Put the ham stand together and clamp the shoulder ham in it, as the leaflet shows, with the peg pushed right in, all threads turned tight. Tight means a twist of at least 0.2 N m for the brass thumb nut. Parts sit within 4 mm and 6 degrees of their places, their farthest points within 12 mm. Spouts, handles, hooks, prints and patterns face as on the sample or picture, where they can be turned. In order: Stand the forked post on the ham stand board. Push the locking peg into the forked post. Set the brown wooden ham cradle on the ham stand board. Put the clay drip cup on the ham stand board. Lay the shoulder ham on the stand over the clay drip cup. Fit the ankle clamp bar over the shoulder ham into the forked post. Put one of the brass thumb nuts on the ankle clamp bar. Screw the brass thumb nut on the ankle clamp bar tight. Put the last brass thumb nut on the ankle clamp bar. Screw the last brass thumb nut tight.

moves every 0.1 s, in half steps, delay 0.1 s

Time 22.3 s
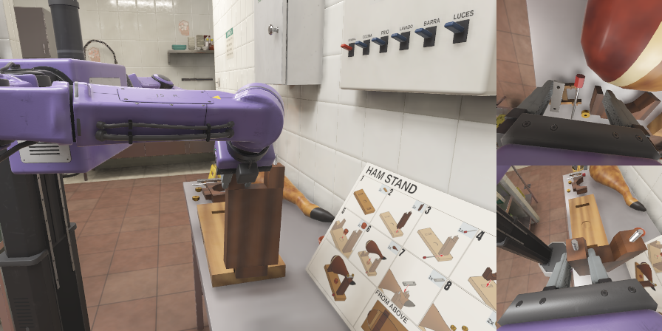C514 R492548405483567572597501523034e423506336 L473599608486599497524500403094e407505597

R490500534
R487502551503500495500
R483504569501502494500
R477506585
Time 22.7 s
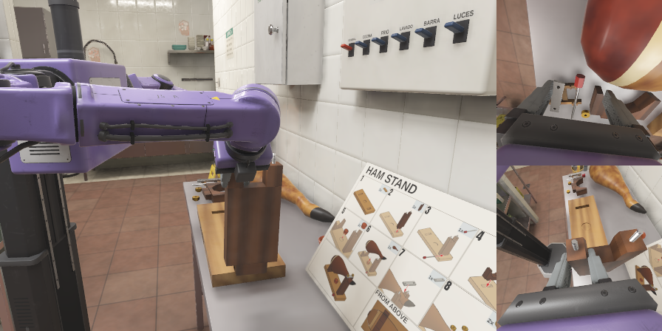C514 R491548410483567573597499523034e423506336 L473599608486599497524500403094e407505597

R475506593501500494500
R475508593503500495500
R478510581503500495500
R482512567503500495500
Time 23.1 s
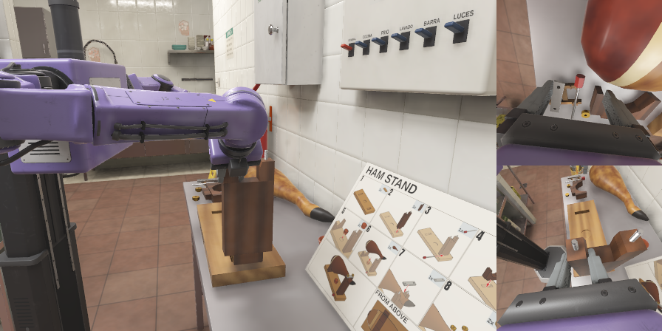C514 R488550423486567573597496522034e426506337 L473599608486599497524500403094e407505597

R489510545
R492508528
hold
hold
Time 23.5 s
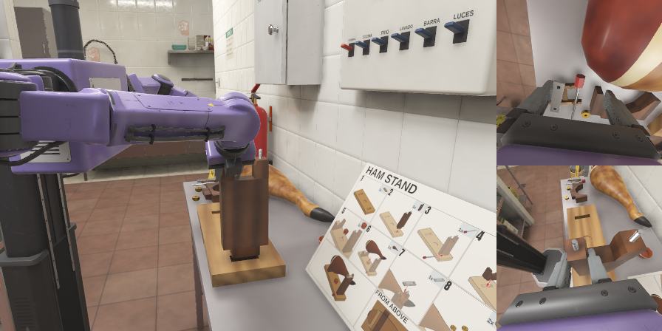C514 R486552432487566574597495522034e429506339 L473599608486599497524500403094e407505597

R499498502
hold
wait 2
R498500499
R498502499
